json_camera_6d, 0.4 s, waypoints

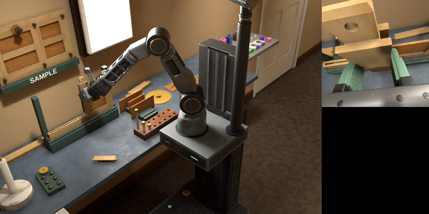R -371 -62 1717, -56 17 81, 71 -42 57, 45. Base. Camera 1964, -5 -83 -56
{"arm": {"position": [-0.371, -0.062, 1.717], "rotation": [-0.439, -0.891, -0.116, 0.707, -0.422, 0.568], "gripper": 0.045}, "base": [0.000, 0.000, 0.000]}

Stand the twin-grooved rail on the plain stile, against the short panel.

{"arm": {"position": [-0.401, -0.071, 1.748], "rotation": [-0.438, -0.891, -0.117, 0.706, -0.422, 0.569], "gripper": 0.035}, "base": [0.000, 0.000, 0.000]}
